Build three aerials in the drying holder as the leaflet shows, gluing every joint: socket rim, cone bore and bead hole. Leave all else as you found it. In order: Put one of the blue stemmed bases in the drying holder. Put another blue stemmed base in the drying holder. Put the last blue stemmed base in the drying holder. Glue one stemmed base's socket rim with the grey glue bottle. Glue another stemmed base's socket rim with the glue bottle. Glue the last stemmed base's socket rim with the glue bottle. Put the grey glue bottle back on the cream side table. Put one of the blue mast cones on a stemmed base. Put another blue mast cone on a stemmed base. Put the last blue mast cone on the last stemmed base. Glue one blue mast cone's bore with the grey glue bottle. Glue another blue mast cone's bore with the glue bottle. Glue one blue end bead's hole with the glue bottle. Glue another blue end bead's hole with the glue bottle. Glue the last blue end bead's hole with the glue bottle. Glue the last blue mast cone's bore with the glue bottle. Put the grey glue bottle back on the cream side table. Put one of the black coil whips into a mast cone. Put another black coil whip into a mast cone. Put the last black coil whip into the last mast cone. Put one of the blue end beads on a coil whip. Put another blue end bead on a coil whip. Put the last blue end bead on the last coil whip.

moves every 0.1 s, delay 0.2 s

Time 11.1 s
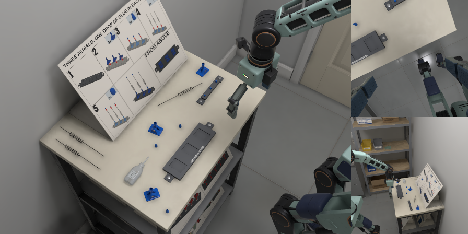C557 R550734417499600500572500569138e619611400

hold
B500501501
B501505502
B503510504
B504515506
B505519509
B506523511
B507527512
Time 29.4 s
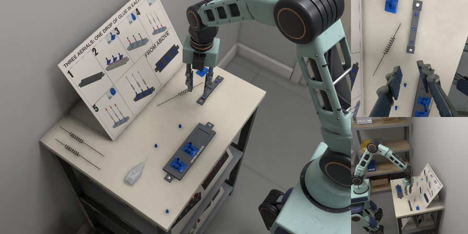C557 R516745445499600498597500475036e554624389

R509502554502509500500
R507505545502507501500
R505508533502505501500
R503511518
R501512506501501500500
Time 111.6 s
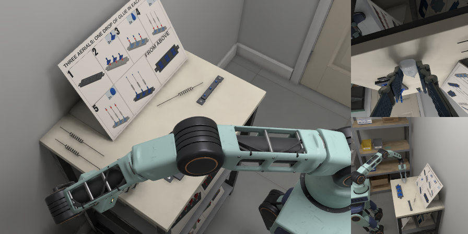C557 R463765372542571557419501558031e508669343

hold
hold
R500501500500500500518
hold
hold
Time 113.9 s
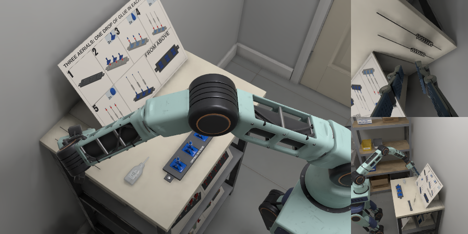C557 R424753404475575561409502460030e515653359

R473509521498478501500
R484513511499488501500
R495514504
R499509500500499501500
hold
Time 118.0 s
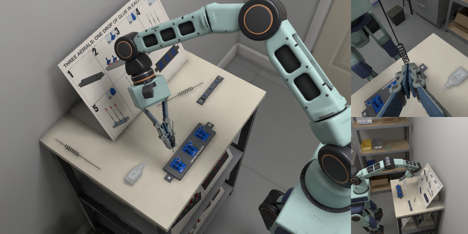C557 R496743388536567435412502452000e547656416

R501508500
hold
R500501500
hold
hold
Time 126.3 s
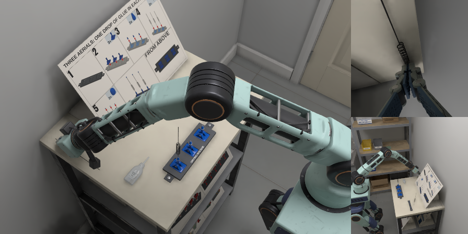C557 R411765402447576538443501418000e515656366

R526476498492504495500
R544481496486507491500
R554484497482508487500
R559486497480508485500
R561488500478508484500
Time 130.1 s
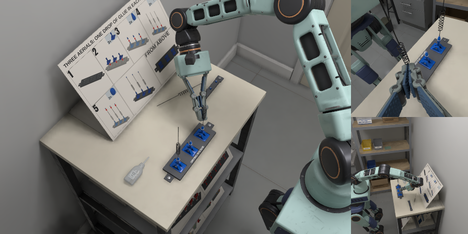C557 R517748415517565426403498476000e569656428

hold
hold
hold
R500503500
R500507500
R500508500
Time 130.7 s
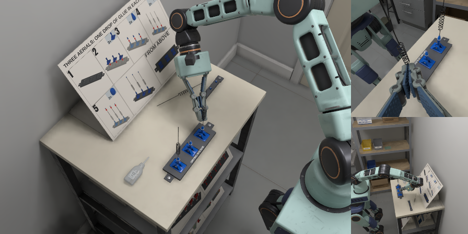C557 R517749415517565426403498476000e569657428

R500508500
R500509500
R500509500
R500507500
R500506500
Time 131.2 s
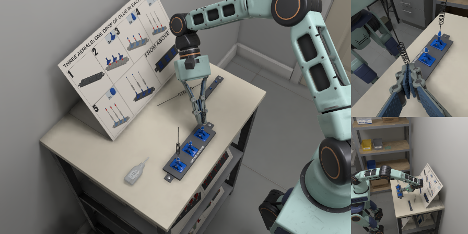C557 R517752415517565426403498476000e568660429

R500503500
R501502500
R501501500
hold
hold
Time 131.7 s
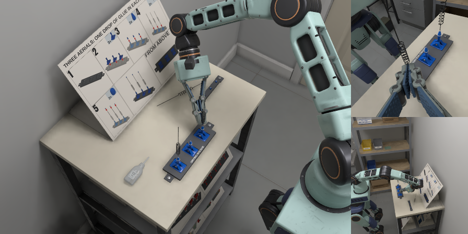C557 R517752415517565426403498476000e568659429

R500501500500500500514
hold
hold
hold
hold
hold
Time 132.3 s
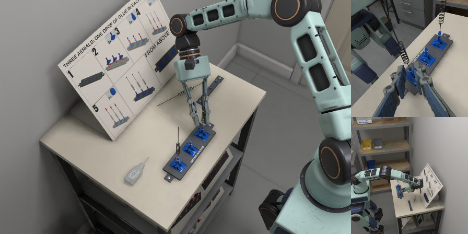C557 R517753415517565426403498476020e568659429

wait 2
R498500511
R495500521501501500510
R494501527507505497500
R495501529514509494500
R497501526519512492500
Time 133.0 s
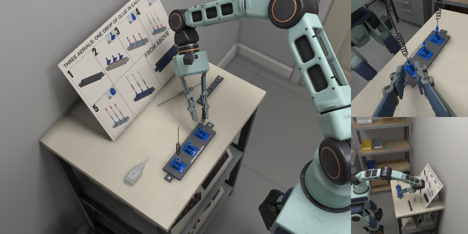C557 R515753423516568428402501479030e566661430

R499502521523514490500
R499501518525515490500
R499501518525515490500
R499501519524515490500
R499501519525516489500
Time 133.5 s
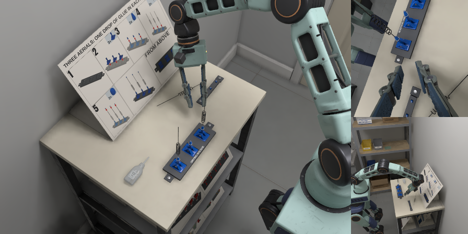C557 R514754434515589457403521510030e564646420

R499500518525516489500
R499500518524515490500
R500501519524515490500
R500501519525515489500
R500500518525515489500
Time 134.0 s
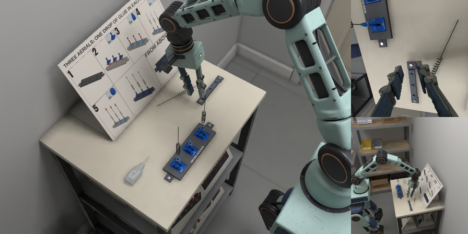C557 R513754445526597495417525549030e554637406

R499500518525515489500
R500500518524515489500
R500501517524515490500
R500505514521513491500
R500509511516509493500
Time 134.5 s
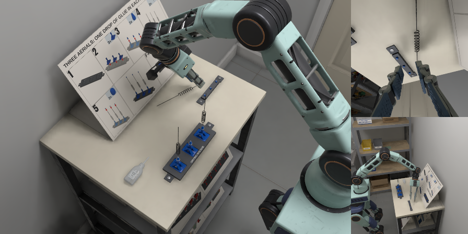C557 R513754455547584526440509579030e537642396

R500513506509505496500
R501513502
R501508500
hold
hold
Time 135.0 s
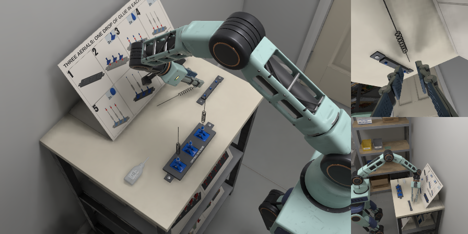C557 R513759458555576534448500585030e529650394

hold
R499509500500500500484
R499517501
R500516501
R500509500
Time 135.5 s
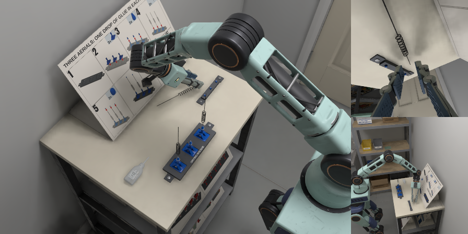C557 R513763458555576534448500585018e528653395

hold
hold
R500500500500499500486
hold
hold
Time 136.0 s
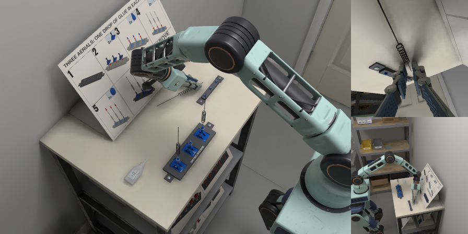C557 R513766458555576534447500585014e527654395

hold
hold
hold
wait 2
R499489499499499500500
R498479496496497501500
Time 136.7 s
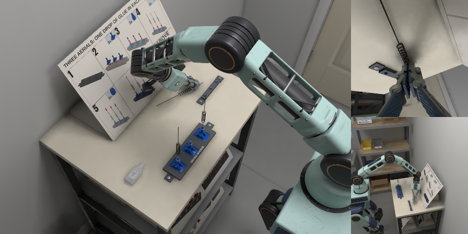C557 R513766458555576534447500585000e527654395

R497479487488492504500
R495485479480486506500
R491488475475483506500
R488490474473482507500
R487491475472481507500
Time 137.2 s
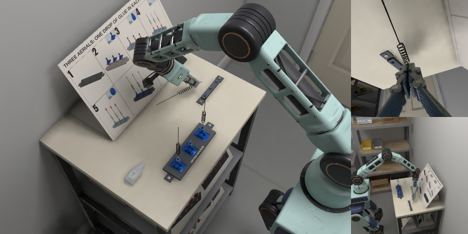C557 R511757451545586525433513573000e538641396

R487490476472481507500
R486490476472481508500
R486490477472481508500
R487490475472481507500
R489490474473481507500
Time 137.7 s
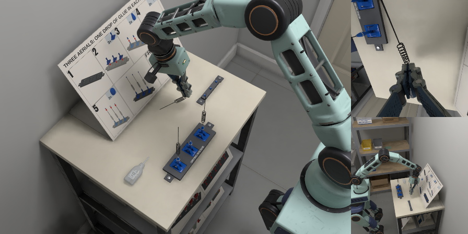C557 R504751438530595492410531532000e549641407

R493490471473481507500
R496490467472481507500
R501490463472482507500
R506490459472482507500
R512490455473482507500
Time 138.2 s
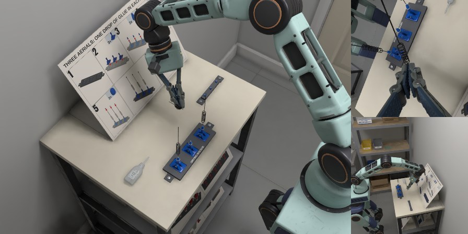C557 R500745421528585455404522482000e552650416

R515493455476483506500
R511502469484489504500
R505511486493495501500
R502512497
R501508500
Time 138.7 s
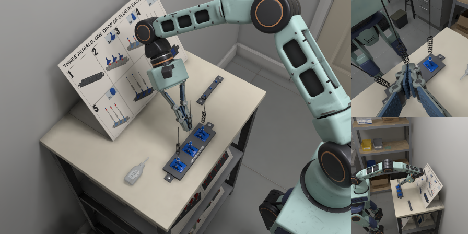C557 R506743401535566434412499452000e553656421

hold
R500501500
hold
hold
R500500500499500500500
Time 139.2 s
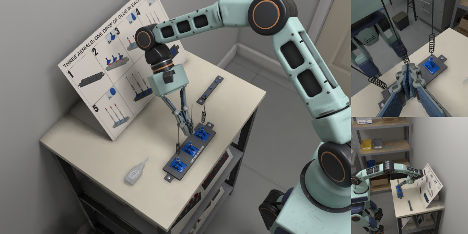C557 R506746401536565433412499452000e553658422

hold
hold
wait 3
R500501500
R500503500
R500504500
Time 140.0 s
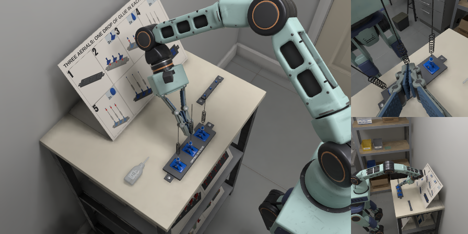C557 R506746401536565433412499452000e553658422

R500504500
R500504500500501501500
hold
R500501500
hold
